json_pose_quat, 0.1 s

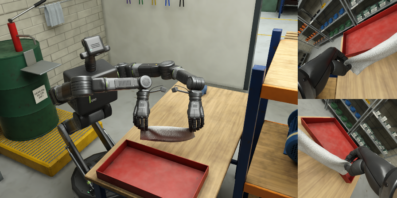R 538 4 156, 0 0 -100, 67 -74 0, 3, tips 14 43 122, 21 63 126, 4 60 126, -12 55 122, -28 56 109. L 709 156 156, 0 0 -100, -67 74 0, 0, tips 19 -45 122, 18 -62 127, 3 -54 125, -13 -51 121, -28 -52 109. Base. Camera 1407 -684 953, -67 55 -50, 66 75 -5
{"right": {"position": [0.538, 0.004, 0.156], "rotation": [0.000, 0.934, 0.358, 0.000], "gripper": 0.003, "thumb": [0.014, 0.043, 0.122], "index": [0.021, 0.063, 0.126], "middle": [0.004, 0.060, 0.126], "ring": [-0.012, 0.055, 0.122], "little": [-0.028, 0.056, 0.109]}, "left": {"position": [0.709, 0.156, 0.156], "rotation": [0.001, 0.358, -0.934, -0.001], "gripper": 0.000, "thumb": [0.019, -0.045, 0.122], "index": [0.018, -0.062, 0.127], "middle": [0.003, -0.054, 0.125], "ring": [-0.013, -0.051, 0.121], "little": [-0.028, -0.052, 0.109]}, "base": [0.000, 0.000, 0.000]}

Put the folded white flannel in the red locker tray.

{"right": {"position": [0.539, 0.004, 0.156], "gripper": 0.000, "thumb": [0.018, 0.064, 0.111], "index": [0.020, 0.044, 0.119], "middle": [0.004, 0.052, 0.122], "ring": [-0.012, 0.055, 0.121]}, "left": {"thumb": [0.019, -0.068, 0.110], "index": [0.020, -0.039, 0.118], "middle": [0.005, -0.048, 0.122], "ring": [-0.013, -0.051, 0.122]}, "base": [0.022, -0.001, -0.116]}
